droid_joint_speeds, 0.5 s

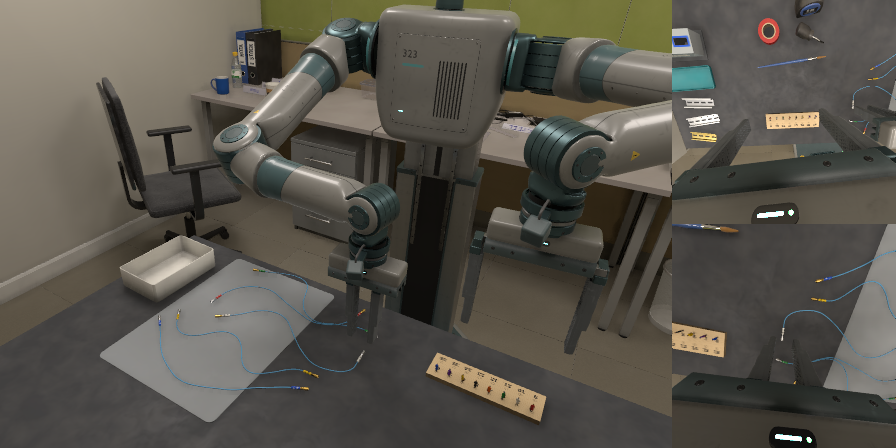R joints 67 11 -83 89 -112 93 -102, 579 31 61, -1 -1 -100, -4 -100 1, 30. L joints 97 45 -101 96 95 -83 50, 641 282 220, 0 0 -100, 0 -100 0, 128. Torso joints 769. Camera 1211 253 659, -80 -36 -49, -42 91 2

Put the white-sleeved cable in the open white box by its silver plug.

[0.00, 0.00, 0.00, 0.00, 0.00, 0.00, 0.00, 0.77, 0.00, 0.00, 0.00, 0.00, 0.00, 0.00, 0.00, 0.00, 0.000]
